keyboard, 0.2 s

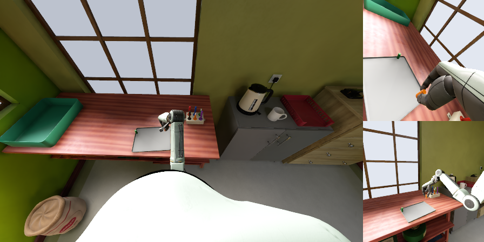R -119 721 502, -2 100 -1, -59 -1 81, 0, tips 19 43 148, 22 72 150, 8 53 77, -13 50 69. Camera 1650, 0 79 62, 100 0 0

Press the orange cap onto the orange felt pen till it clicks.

> d38 r12 w25 e1 x1 ring 0 1 -1
